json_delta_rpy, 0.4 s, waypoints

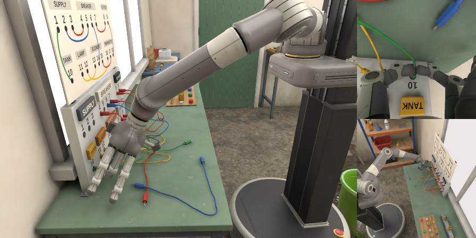R 807 318 44, 54 4 -84, -2 100 4, 1, tips 0 -15 157, 30 122 159, 0 9 158, -30 121 160. Camera 623 925 479, -5 -91 -41, -100 7 -4

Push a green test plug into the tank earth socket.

{"arm": {"position": {"x": 9.3, "y": -0.8, "z": 0.8}, "thumb": {"thumb_x": 0.0, "thumb_y": 4.0, "thumb_z": 1.0}, "index": {"index_x": 0.0, "index_y": 3.0, "index_z": -2.0}, "middle": {"middle_x": 0.0, "middle_y": 2.6, "middle_z": 2.1}, "ring": {"ring_x": 0.0, "ring_y": 3.0, "ring_z": -3.0}}}
